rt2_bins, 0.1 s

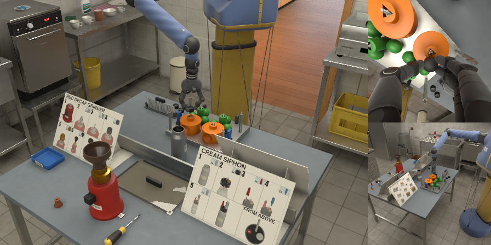R 650 -493 174, 0 -1 -100, -11 -99 1, 24, tips 0 -24 176, 15 22 178, -15 24 178. Base. Camera 2362 -853 1192, -83 15 -54, 19 98 -1

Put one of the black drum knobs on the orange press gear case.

0 130 128 127 128 128 128 239 128 128 128 128 128 128 128 128 128 128 128 128
